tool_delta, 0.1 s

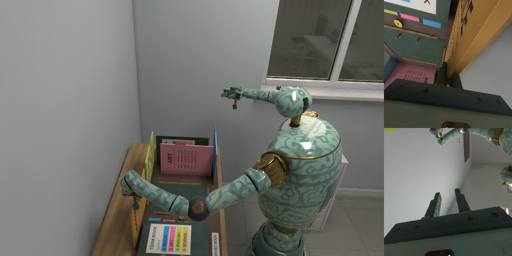R 226 773 1628, -51 -25 -82, 85 -1 -52, 34. L -211 1011 1039, 3 86 51, -100 0 5, 7. Base. Camera 1193, 2 52 85, 100 -3 0

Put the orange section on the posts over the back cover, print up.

R500500500 L492503487500500501493 B500500500
